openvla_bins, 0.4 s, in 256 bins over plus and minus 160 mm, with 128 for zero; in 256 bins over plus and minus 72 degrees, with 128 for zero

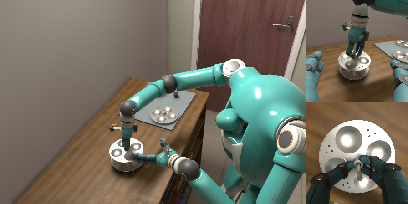R -129 215 1384, -9 79 61, -9 -61 79, 9, tips 0 -14 145, 12 13 146, -12 12 146. L -14 198 1219, -63 -21 75, 76 -40 52, 126, tips 0 75 145, 12 -74 147, -12 -74 147. Base. Camera 1091, -3 -81 -58

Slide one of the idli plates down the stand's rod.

128 146 141 128 128 128 0 128 128 128 128 127 128 128 128 128 128 128 128 128 128 128 255 128 128 128 128 128 128 128 128 128 128 128 128
